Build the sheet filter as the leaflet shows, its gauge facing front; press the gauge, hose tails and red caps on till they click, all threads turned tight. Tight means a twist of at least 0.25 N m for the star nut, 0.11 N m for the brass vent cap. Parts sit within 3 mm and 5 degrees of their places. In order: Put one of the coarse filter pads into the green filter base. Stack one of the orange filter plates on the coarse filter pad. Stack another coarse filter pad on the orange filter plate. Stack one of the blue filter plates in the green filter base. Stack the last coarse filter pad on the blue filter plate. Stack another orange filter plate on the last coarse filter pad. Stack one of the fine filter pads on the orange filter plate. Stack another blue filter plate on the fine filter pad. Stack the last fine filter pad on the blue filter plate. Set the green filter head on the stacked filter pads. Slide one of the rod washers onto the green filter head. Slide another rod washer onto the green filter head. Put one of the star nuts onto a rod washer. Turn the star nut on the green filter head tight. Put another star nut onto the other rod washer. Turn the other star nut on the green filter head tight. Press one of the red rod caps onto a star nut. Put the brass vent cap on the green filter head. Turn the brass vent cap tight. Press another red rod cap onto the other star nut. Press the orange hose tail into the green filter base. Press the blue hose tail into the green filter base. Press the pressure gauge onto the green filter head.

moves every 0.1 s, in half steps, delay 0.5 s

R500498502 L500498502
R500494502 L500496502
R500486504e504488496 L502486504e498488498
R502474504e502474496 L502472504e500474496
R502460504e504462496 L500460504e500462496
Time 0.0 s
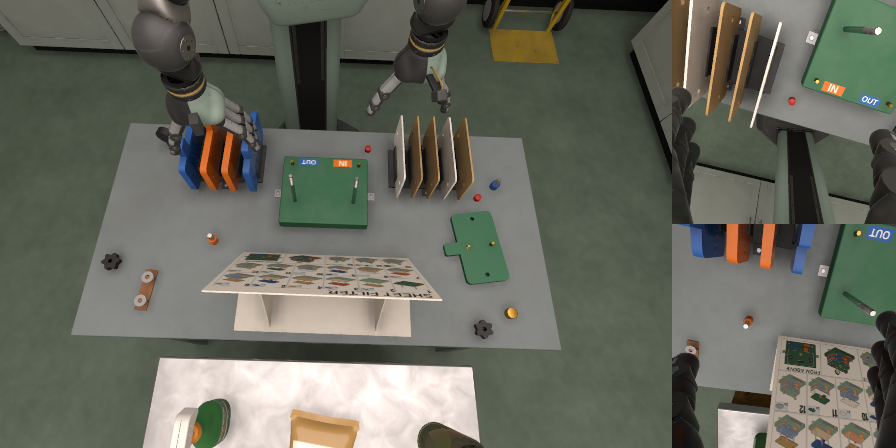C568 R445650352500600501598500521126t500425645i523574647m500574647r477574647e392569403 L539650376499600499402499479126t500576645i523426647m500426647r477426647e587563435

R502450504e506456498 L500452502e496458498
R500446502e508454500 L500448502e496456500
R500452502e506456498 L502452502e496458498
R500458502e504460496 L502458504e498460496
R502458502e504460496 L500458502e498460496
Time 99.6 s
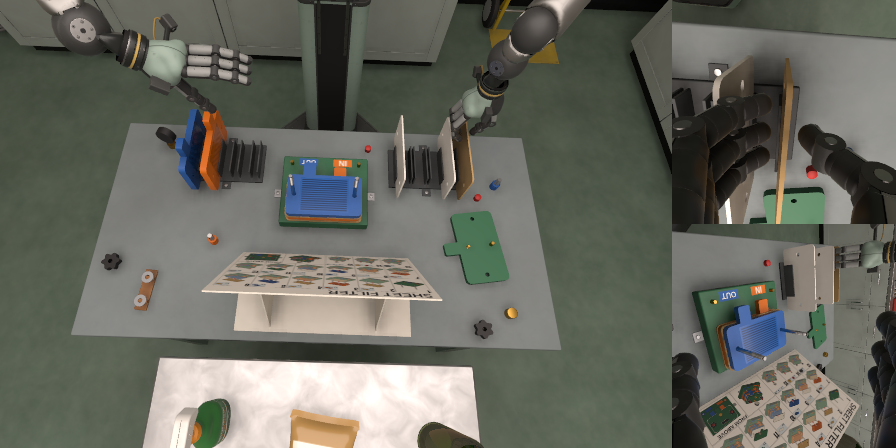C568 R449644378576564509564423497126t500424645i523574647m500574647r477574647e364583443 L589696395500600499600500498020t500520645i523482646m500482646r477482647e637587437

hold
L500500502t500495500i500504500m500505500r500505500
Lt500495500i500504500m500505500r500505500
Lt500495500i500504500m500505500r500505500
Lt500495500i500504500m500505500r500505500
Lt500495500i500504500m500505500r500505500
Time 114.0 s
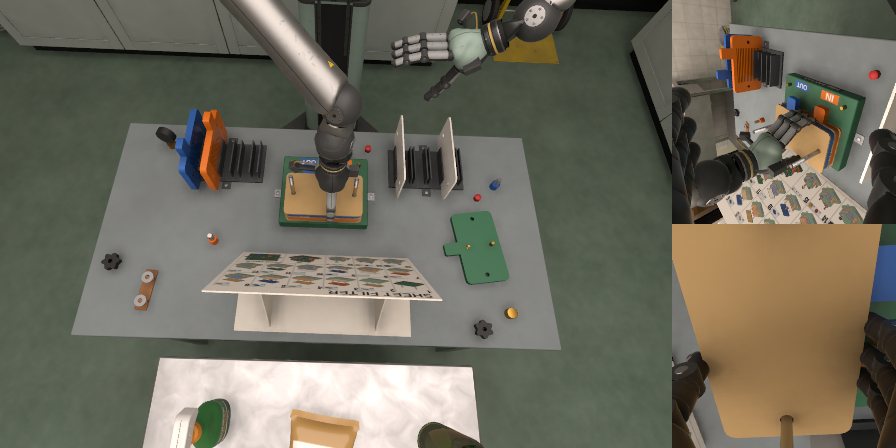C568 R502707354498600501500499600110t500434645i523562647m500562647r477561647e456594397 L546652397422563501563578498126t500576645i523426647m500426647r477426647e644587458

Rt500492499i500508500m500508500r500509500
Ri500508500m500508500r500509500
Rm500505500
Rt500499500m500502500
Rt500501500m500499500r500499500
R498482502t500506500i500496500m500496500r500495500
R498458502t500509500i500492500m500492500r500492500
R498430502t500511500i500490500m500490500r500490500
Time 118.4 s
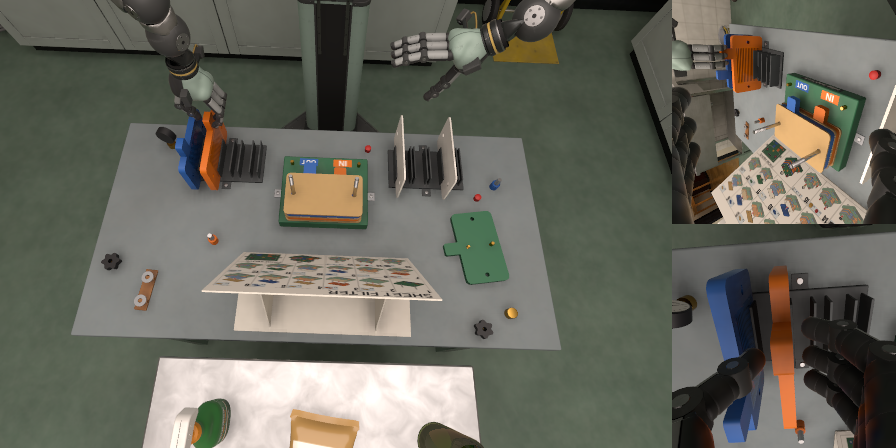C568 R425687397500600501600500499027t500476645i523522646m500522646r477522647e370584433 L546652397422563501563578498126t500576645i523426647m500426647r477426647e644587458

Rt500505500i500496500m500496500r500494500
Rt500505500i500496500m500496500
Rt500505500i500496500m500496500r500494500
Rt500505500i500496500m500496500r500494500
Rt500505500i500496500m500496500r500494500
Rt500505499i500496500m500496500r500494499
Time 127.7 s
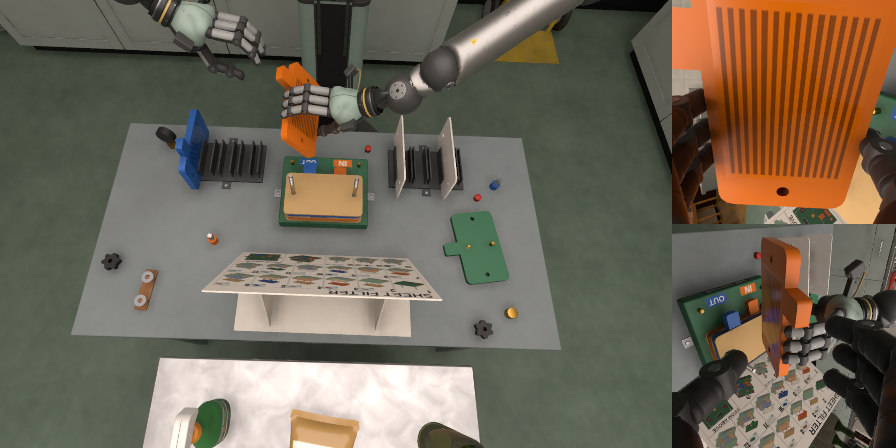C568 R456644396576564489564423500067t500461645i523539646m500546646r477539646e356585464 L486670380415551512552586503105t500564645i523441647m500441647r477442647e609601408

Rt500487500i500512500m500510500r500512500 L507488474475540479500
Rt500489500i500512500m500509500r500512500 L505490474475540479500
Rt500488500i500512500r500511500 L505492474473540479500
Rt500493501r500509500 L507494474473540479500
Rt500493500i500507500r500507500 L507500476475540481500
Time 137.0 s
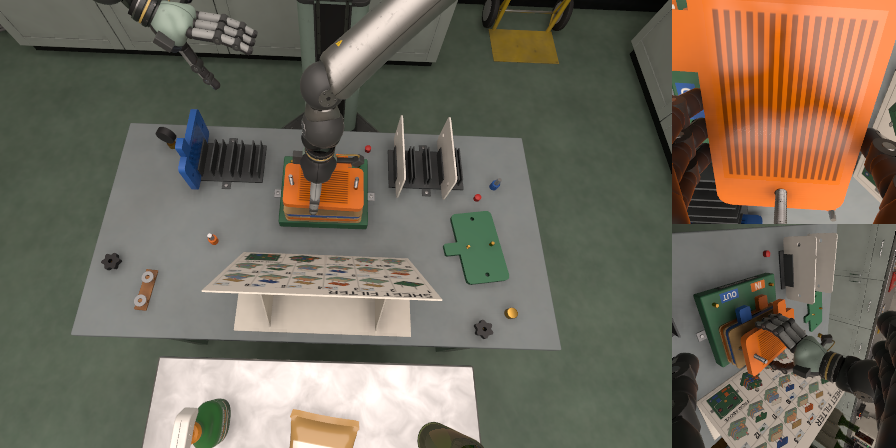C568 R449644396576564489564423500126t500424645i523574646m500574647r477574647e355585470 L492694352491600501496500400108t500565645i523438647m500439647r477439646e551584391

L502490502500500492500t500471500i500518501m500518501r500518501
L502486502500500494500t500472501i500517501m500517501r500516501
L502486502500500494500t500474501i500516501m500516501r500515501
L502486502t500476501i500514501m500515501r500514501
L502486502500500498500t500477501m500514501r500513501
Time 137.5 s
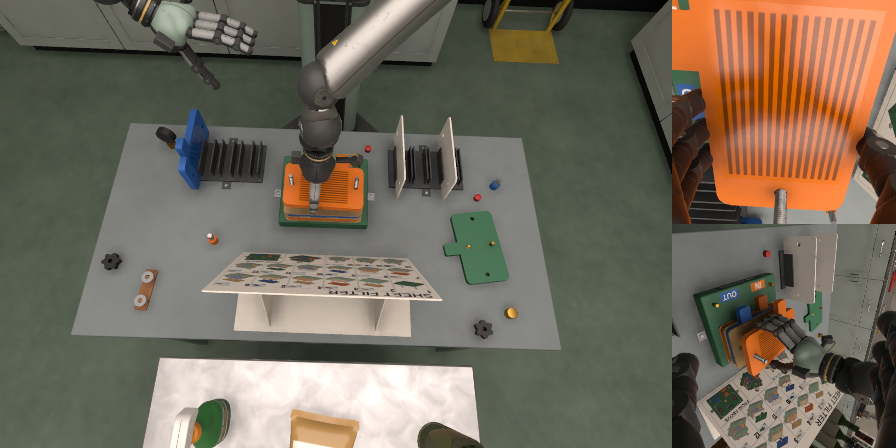C568 R449644396576564489564423500126t500424645i523574646m500574647r477574647e355585470 L492694352494600501496501400104t500562646i523440647m500440647r477441647e549584391

Lt500479501i500513501m500513501
Lr500512501
L502486500500500498500t500480502i500512501m500512501
L502486498t500481502
L502486494500500496500r500511501
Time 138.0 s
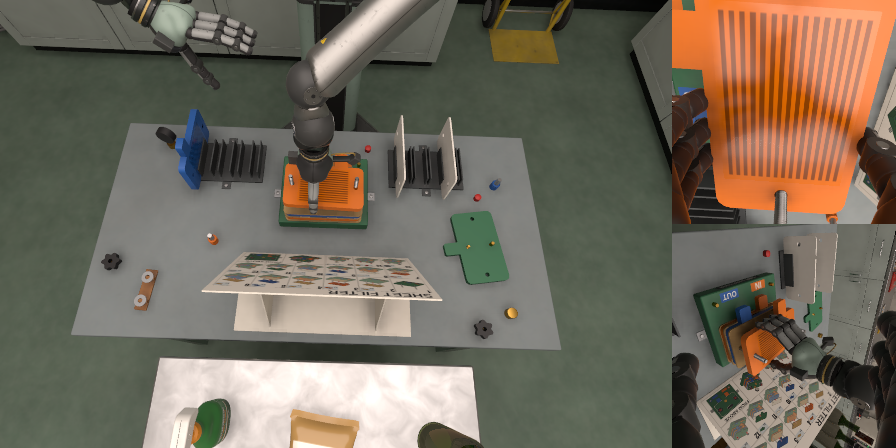C568 R449644396576564489564423500126t500424645i523574646m500574647r477574647e355585470 L492694352498600501497501400104t500563646i523440647m500441647r477441647e545583392

L502488494500500494500
L502488496498500494500
L502488502498500496500
L503488510500500496500
hold
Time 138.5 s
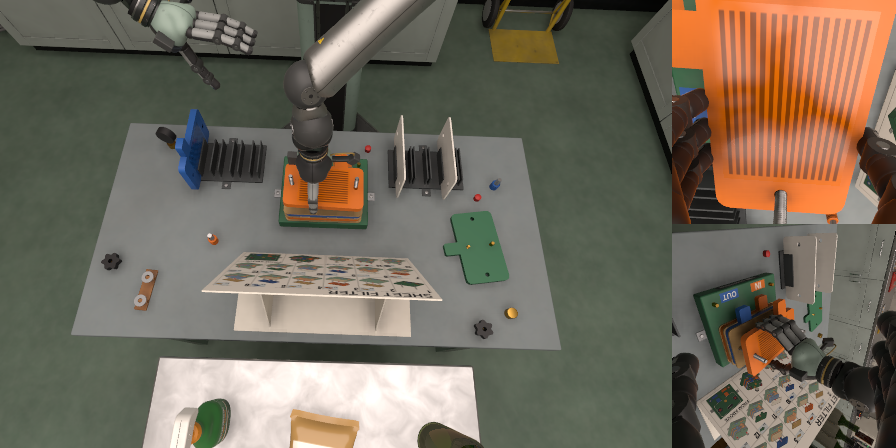C568 R449644396576564489564423500126t500424645i523574646m500574647r477574647e355585470 L492694352499600502497502400104t500563646i523440647m500440647r477441647e544584392

L502488508500500498500
L502488500
L502488494
L502488492
L502490494
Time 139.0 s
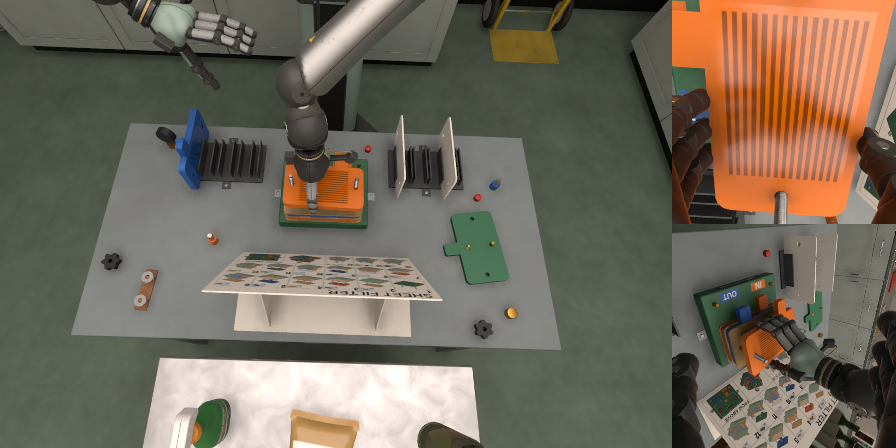C568 R449644395576564489564423500126t500424645i523574646m500574647r477574647e355585470 L491694352504600501497501400105t500563646i523440647m500441647r477441647e541584393

L504490502498500502500
L504490508500500504500
L505490510500500504500
L502490508500500504500
L502490504500500506500t500481502i500511501m500510501r500510501
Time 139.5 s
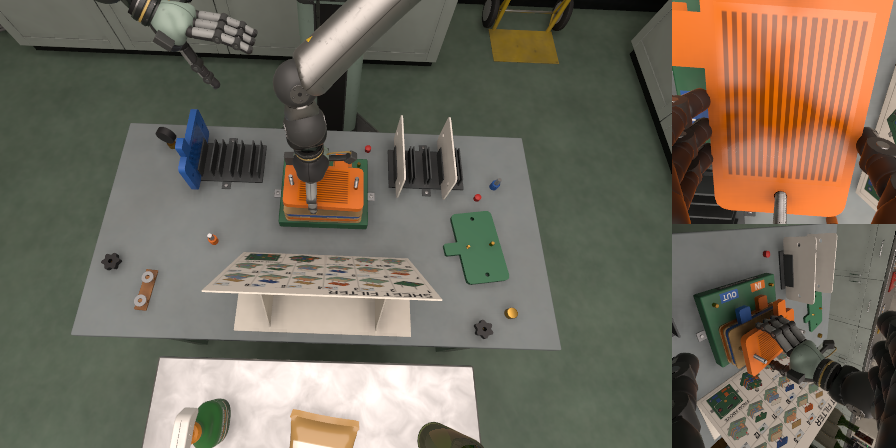C568 R449644396576564489564423500126t500424645i523574646m500574647r477574647e355585470 L491694352504600502497502400104t500563646i523440647m500440647r477440647e539584393

L502490500
hold
L502490500
hold
hold
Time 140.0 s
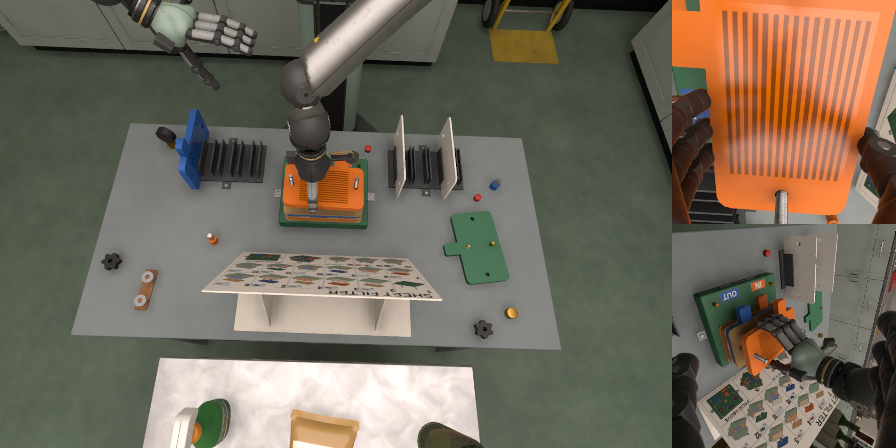C568 R449644395576564489564423500126t500424645i523574646m500574647r477574647e355585470 L491694352501600501497501400105t500563646i523441647m500441647r477441647e543583392

Lt500486502i500508501m500508501r500507501
Lt500495501i500503500m500503500r500502500
Lt500501500i500499500m500499500r500499500
hold
Lt500501500
L504498502500500502500t500501500i500500501m500500501r500500501
Lt500503500i500497500m500498500r500498500
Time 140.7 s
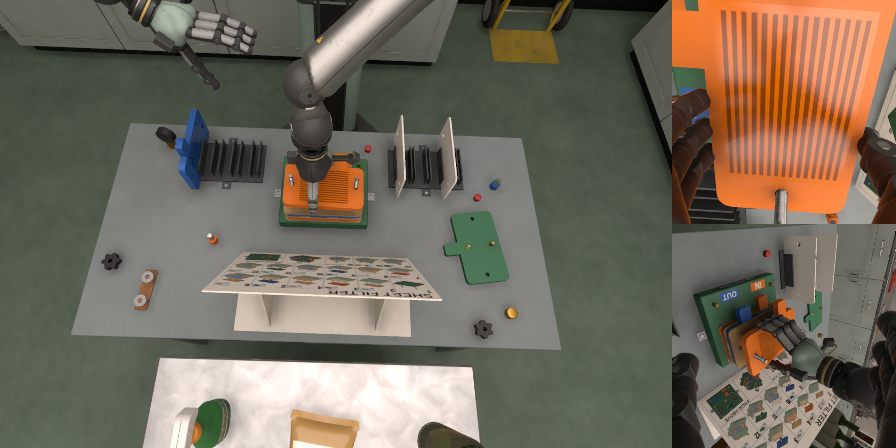C568 R449644396576564489564423500126t500424645i523574646m500574647r477574647e355585470 L491694352500600502497502400105t500563646i523440647m500441647r477441647e543584392

Lt500506500i500493500m500493500r500493500
Lt500509500i500490500m500489500r500489500
Lt500509499i500491500
Li500494500r500494500
Lt500502499i500498500
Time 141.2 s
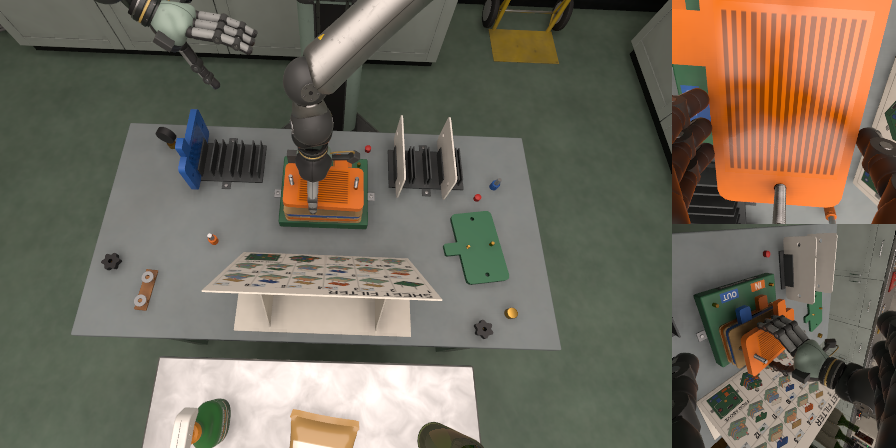C568 R449644396576564489564423500126t500424645i523574646m500574647r477574647e355585470 L491692352499600501497501400110t500565646i523438647m500438647r477438647e544583392

L504496504
L508480504
L518468501500502500500
L544476502500504502500
L572490500500508502500
L584498498500508502500
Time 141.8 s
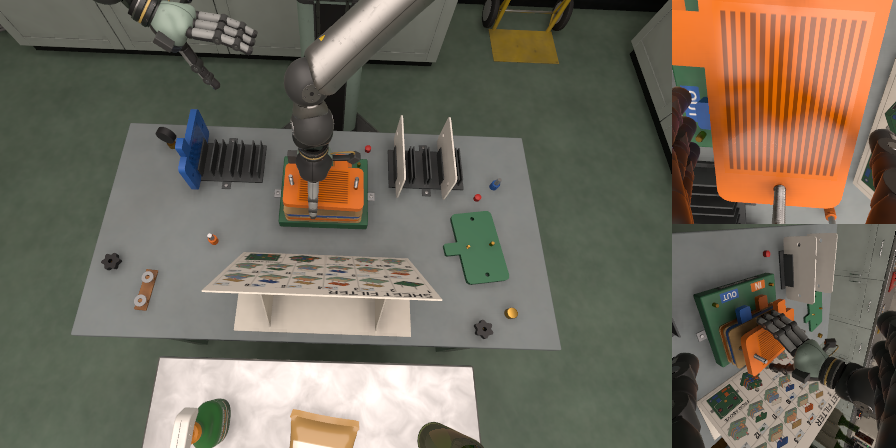C568 R449644396576564489564423500126t500424645i523574646m500574647r477574647e355585470 L492693352499600501497501400126t500575645i523426646m500426647r477426647e544583392

L584502500500508504500
L578504500498508504500
L562508501498506502500
L538520502500504500500
L516530501
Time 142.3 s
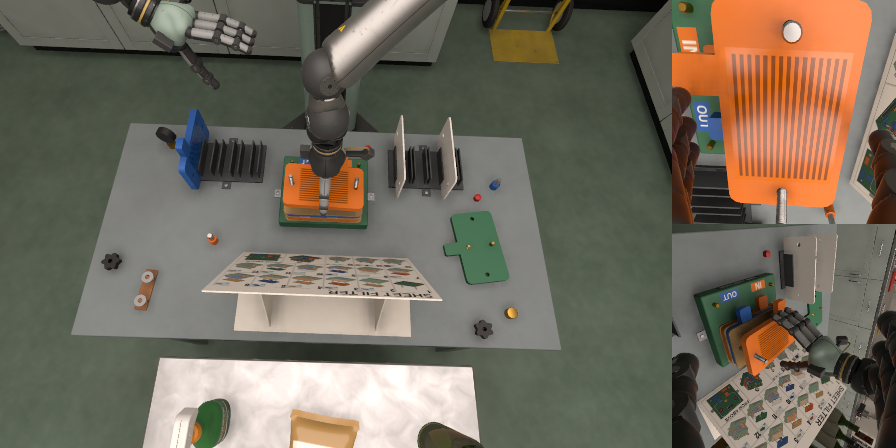C568 R449644396576564489564423500126t500424645i523574646m500574647r477574647e355585470 L500688352498600501493501400126t500575645i523426646m500426647r477426647e554578391

L502532502
L500528502
L502516504
L504502502
hold
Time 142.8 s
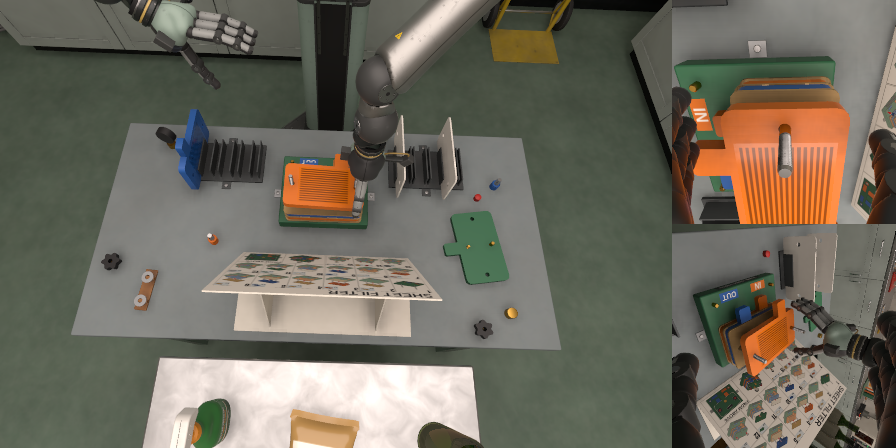C568 R449644396576564489564423500126t500424645i523574646m500574647r477574647e355585470 L518691351496600500487500401126t500575645i523426646m500426647r477426647e570578392

L502498502
hold
hold
L500500502
hold
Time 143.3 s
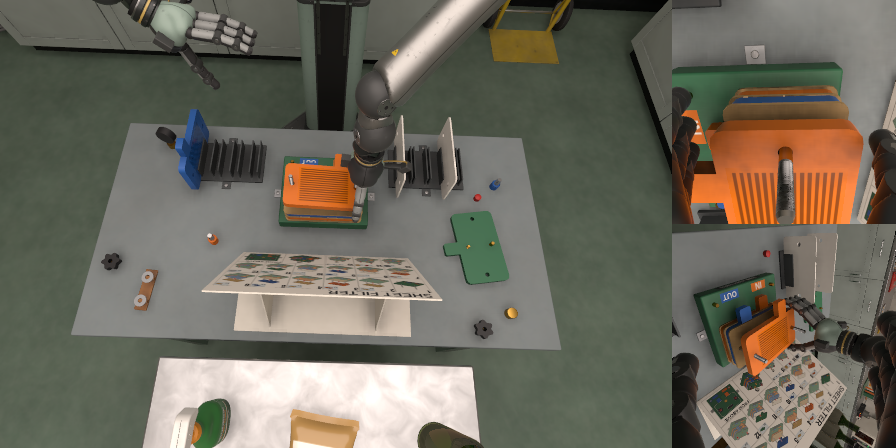C568 R449644396576564489564423500126t500424645i523574646m500574647r477574647e355585470 L518697351496600501487500401126t500575645i523426646m500426647r477426647e569582391

hold
L502498502
hold
hold
Lt500496500i500504500m500503500r500504500
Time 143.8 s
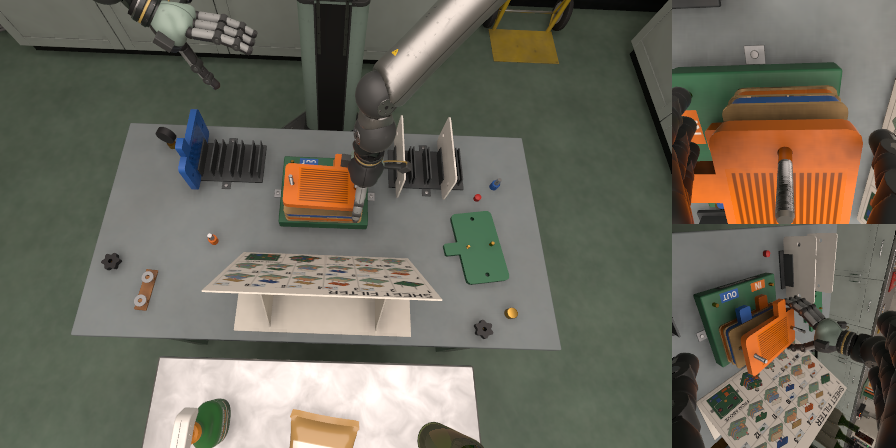C568 R449644396576564489564423500126t500424645i523574646m500574647r477574647e355585470 L518697351496600501487500401126t500575645i523426646m500426647r477426647e569582391

Lt500492500i500507500m500507500r500507500
Lt500490500i500510500m500510500r500510500
Lt500489500i500510500m500510500r500510500
Lt500491500i500510500m500510500r500510500
Lt500493500i500504500m500503500r500504500
Lt500506500i500504500m500503500r500504500
Lt500497502
Lt500480503i500510501m500510501r500510501
Lt500463501i500517501m500518501r500518501
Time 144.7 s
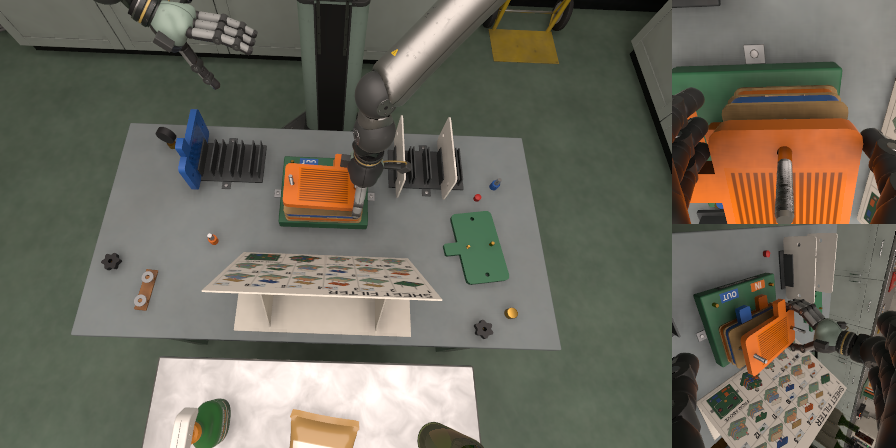C568 R449644396576564489564423500126t500424645i523574646m500574647r477574647e355585470 L518697351496600501487500401111t500565645i523436647m500436647r477436647e568582391

Lt500462500i500517501m500519501r500520501
Lt500465498i500514499m500523500r500523500
L502496506t500471499i500506499m500521500r500520500
L500492506502500496500t500478500i500498500m500515501r500516501
L500488504502500492500t500486501i500492501m500511501r500512501e482506497
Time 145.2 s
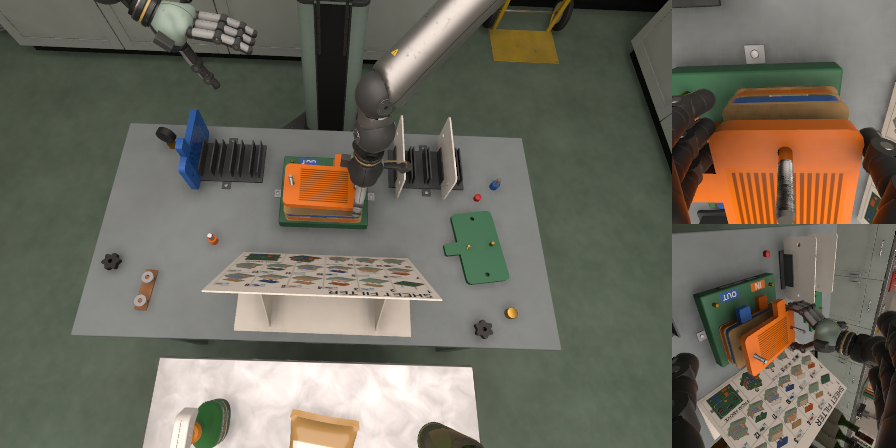C568 R449644396576564489564423500126t500424645i523574646m500574647r477574647e355585470 L518697351496600500487500401105t500564646i523444647m500441647r477441647e568582391

L500482504502498492500t500490501i500490500m500508501r500509501e484510499
L500480504502498494500t500493501i500491500m500506501r500508501
L500478504502500494500t500494501i500493499m500505500r500506501
L498482504500500496500t500496501i500494500m500504500
L498488502t500497500m500503500r500505500
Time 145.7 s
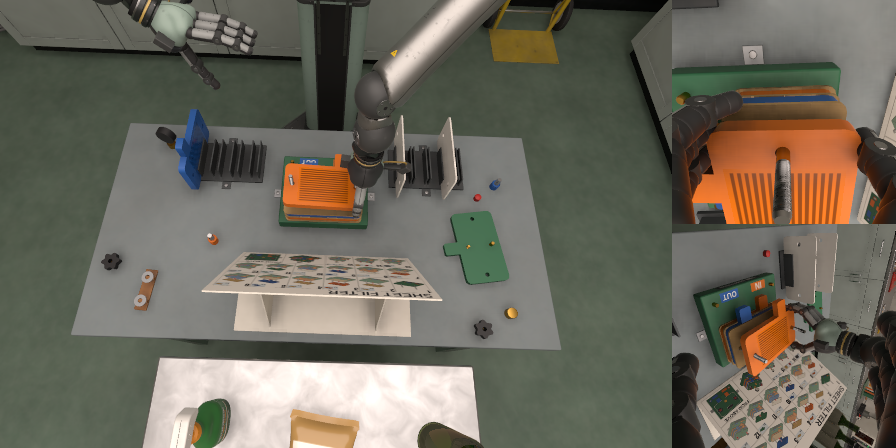C568 R449644396576564489564423500126t500424645i523574646m500574647r477574647e355585470 L518697351497600501486500401102t500561646i523461647m500442647r477441646e567582391

Lm500501500r500504500
Lt500498500i500498499m500499500
hold
L500488504t500490502i500503500m500505501r500508501
L496468504t500482502i500508501m500509501r500512502
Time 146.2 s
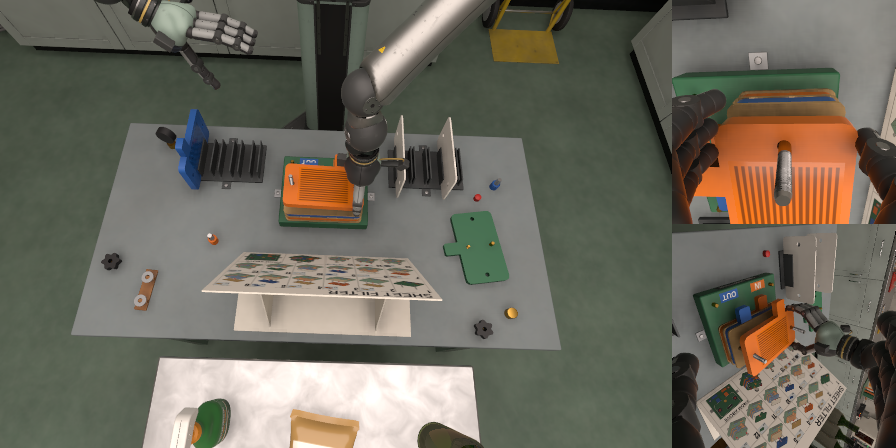C568 R449644396576564489564423500126t500424645i523574646m500574647r477574647e355586470 L518694351504600502487502401102t500563645i523449647m500443647r477441647e564582391

L474462505498496502500t500481502r500510501
L442470505498492502500t500485500i500507500m500508500r500507500
L414482506498490502500t500490499i500506499m500506499r500506499
L402486505496490504500t500510498i500498499m500498499r500499499
L404490505496492504500t500508498i500500499m500500499r500501499
